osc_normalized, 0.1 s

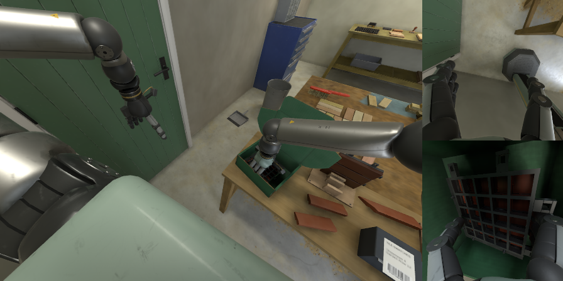R 558 -7 43, 25 -9 -96, -89 38 -26, 110, tips 0 -64 145, 23 65 146, 0 64 146, -23 67 145. L 332 450 268, 0 0 -100, 0 -100 0, 126, tips 0 76 145, 23 -74 147, 0 -74 147, -23 -74 147. Base. Camera 120 41 671, 55 32 -77, 50 -86 0

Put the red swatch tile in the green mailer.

[-0.006, 0.006, 0.034, -0.044, -0.106, -0.001, -0.99, 0.000, 0.004, 0.006, 0.000, 0.020, 0.000, 0.000, 0.000, 0.000, 0.000, 0.015, 0.005, 0.000, 0.000, 0.000, 0.000, 0.000, 0.000, -1.00, 0.000, 0.000, 0.000, 0.000, 0.000, 0.000, 0.000, 0.000, 0.000, 0.000, 0.000, 0.000, 0.000, 0.000, 0.000]
